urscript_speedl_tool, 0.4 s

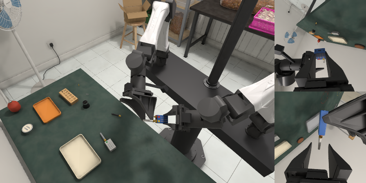R 44 530 353, -2 43 -90, 48 -79 -39, 50. L 116 559 364, -86 42 29, -4 49 -87, 29. Camera 741, 1 74 67, 100 -1 0

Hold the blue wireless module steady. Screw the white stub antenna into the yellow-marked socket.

speedl(in_tool([0.002, -0.010, -0.019, -0.11, 0.59, 0.14]), a=5) # right
rq_move(86) # right
speedl(in_tool([-0.003, 0.032, -0.009, 0.30, 0.29, 0.70]), a=5) # left
rq_move(172) # left
